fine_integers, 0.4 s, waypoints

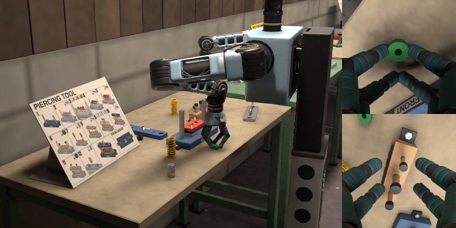R 423 -399 119, 0 1 -100, -99 -13 0, 38, tips 19 -27 131, 19 27 131, -19 27 131, -19 -27 131. L 248 6 18, 0 1 -100, 82 58 0, 18, tips 19 16 130, 19 -18 130, -19 -6 126, -19 5 126. Base. Camera -237 1608 665, 37 -88 -30, -92 -38 -1
42319,-39930,11914,-23600,20681,54,3813,1864,-2731,13087,1857,2702,13091,-1857,2701,13099,-1857,-2696,13085,24836,581,1802,-14430,-27836,-84,1787,1865,1617,12960,1857,-1790,13046,-1857,-551,12611,-1857,540,12612,0,0,0

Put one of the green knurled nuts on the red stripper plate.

42321,-39925,11918,-23613,20691,55,3859,1864,-2750,13090,1857,2735,13097,-1857,2735,13105,-1857,-2730,13091,24824,546,4103,-14438,-27842,-87,325,1866,-36,12293,1857,919,11744,-1857,725,11933,-1857,-736,11934,11,11,-4
